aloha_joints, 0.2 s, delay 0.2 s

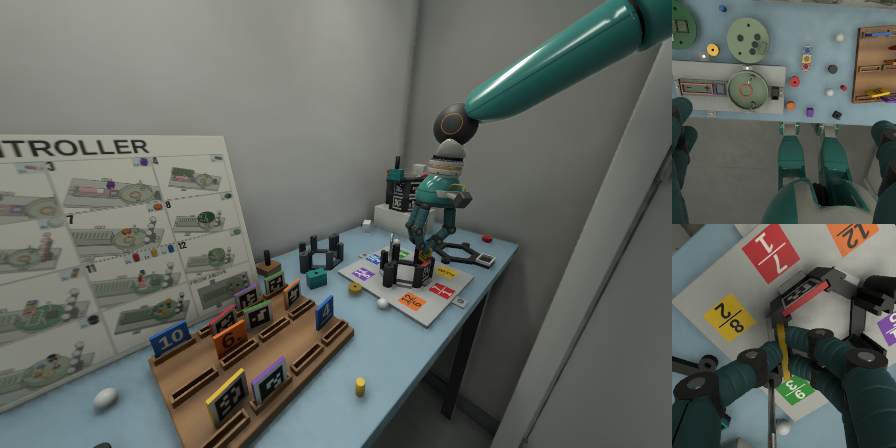R joints 75 101 -94 102 104 -54 -45, 366 -495 75, 3 7 -100, 55 83 8, 0, tips 0 -8 144, 12 7 146, -12 8 146. L joints 121 64 -89 107 -64 86 -24, 415 143 322, 0 0 -100, 0 -100 0, 126, tips 0 75 145, 12 -74 147, -12 -74 147. Torso joints 476. Base. Head -42 21. Camera 177 -62 288, 69 -63 -36, -67 -74 0
[2.114, 1.122, -1.550, 1.873, -1.110, 1.504, -0.423, 1.00, 0.000, 0.075, 0.145, 0.012, -0.074, 0.147, -0.012, -0.074, 0.147, 1.301, 1.762, -1.638, 1.785, 1.807, -0.947, -0.784, 0.00, 0.000, -0.008, 0.144, 0.012, 0.007, 0.146, -0.012, 0.008, 0.146, 0.476, 0.000, 0.000, 0.000, -0.734, 0.366]

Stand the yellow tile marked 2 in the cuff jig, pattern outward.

[2.114, 1.122, -1.550, 1.873, -1.110, 1.504, -0.423, 1.00, 0.000, 0.075, 0.145, 0.012, -0.074, 0.147, -0.012, -0.074, 0.147, 1.288, 1.753, -1.643, 1.778, 1.803, -0.929, -0.785, 0.00, 0.000, 0.022, 0.125, 0.012, -0.019, 0.130, -0.012, -0.015, 0.132, 0.476, 0.000, 0.000, 0.000, -0.733, 0.366]
